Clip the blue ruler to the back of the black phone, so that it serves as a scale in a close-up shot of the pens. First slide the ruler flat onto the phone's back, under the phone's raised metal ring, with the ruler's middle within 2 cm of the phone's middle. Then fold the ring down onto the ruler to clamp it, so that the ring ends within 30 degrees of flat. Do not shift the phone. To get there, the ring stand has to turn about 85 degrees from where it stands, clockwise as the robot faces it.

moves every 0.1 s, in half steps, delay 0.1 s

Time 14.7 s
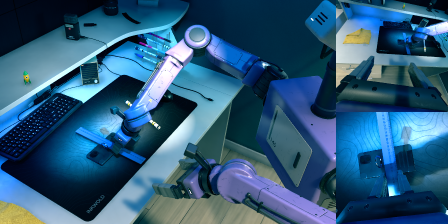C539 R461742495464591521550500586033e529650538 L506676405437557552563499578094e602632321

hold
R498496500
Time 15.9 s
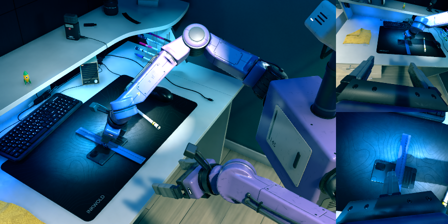C539 R448731493462590523513480597000e527646531 L506676405437557552563499578094e602632321

R484522498
R494524501
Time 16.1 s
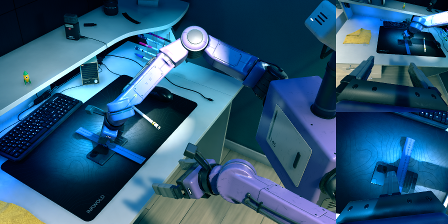C539 R446733493462589524507477597000e525647529 L506676405437557552563499578094e602632321

R499518504
R505512509
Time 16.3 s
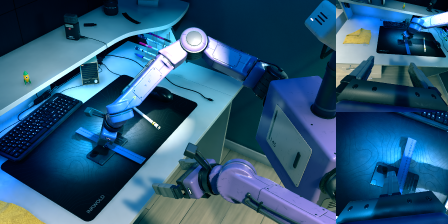C539 R445734493461589524506477597000e524648528 L506676405437557552563499578094e602632321

R510512518
R511512524
